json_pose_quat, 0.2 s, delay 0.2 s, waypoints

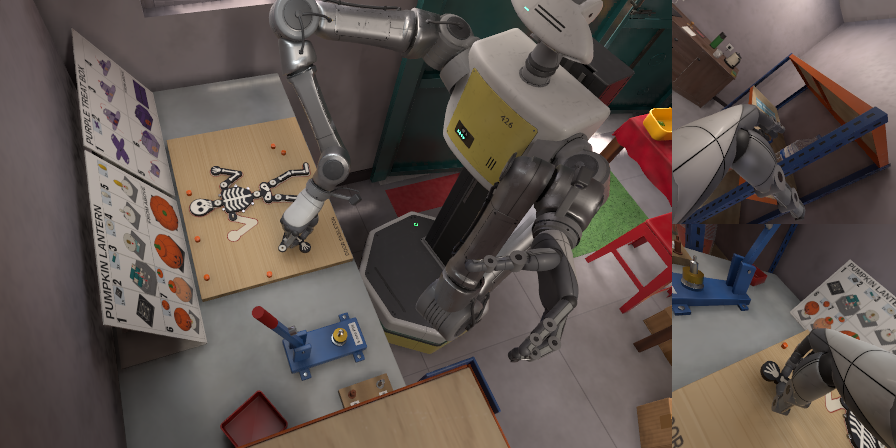R 582 -69 57, 4 1 -100, 97 25 4, 3, tips 18 38 122, 19 65 123, 7 48 68, -11 46 60. L 555 379 575, 99 -14 -3, -14 -99 8, 104, tips 9 10 133, 25 -112 135, 7 -113 135, -11 -113 131. Base. Camera 899 434 1108, -34 -40 -85, -85 51 11
{"right": {"position": [0.582, -0.069, 0.057], "rotation": [0.012, 0.613, 0.790, 0.018], "gripper": 0.003, "thumb": [0.018, 0.038, 0.122], "index": [0.019, 0.065, 0.123], "middle": [0.007, 0.048, 0.068], "ring": [-0.011, 0.046, 0.060]}, "left": {"position": [0.555, 0.379, 0.575], "rotation": [0.075, 0.716, -0.023, 0.694], "gripper": 0.104, "thumb": [0.009, 0.010, 0.133], "index": [0.025, -0.112, 0.135], "middle": [0.007, -0.113, 0.135], "ring": [-0.011, -0.113, 0.131]}, "base": [0.000, 0.000, 0.000]}

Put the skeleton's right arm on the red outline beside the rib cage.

{"right": {"position": [0.599, -0.086, 0.067], "rotation": [0.016, 0.700, 0.714, 0.017], "gripper": 0.001, "thumb": [0.018, 0.044, 0.120], "index": [0.019, 0.058, 0.120], "ring": [-0.011, 0.045, 0.061]}, "left": {"position": [0.555, 0.379, 0.574]}}
